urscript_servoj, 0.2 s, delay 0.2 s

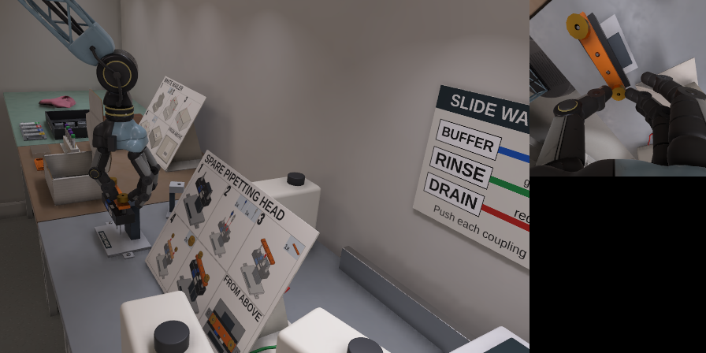R joints 6 33 -1 103 1 44 15, 711 -70 156, 0 1 -100, 93 -37 -1, 20, tips 0 -22 176, 30 47 178, 0 22 177, -30 47 178. Torso joints 477. Camera 635 -1048 592, 38 85 -37, 92 -37 8
servoj([0.0993, 0.5691, -0.0151, 1.8052, 0.0220, 0.7726, 0.2551])
rq_move(221)
set_thumb([0.000, -0.022, 0.176])
set_index([0.030, 0.047, 0.178])
set_middle([0.000, 0.022, 0.177])
set_ring([-0.030, 0.047, 0.178])
set_torso([0.477])

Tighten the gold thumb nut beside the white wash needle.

servoj([-0.0424, 0.5824, -0.2012, 1.8005, 0.1556, 0.7805, 0.9523])
rq_move(246)
set_thumb([0.000, -0.007, 0.171])
set_middle([0.000, 0.003, 0.170])
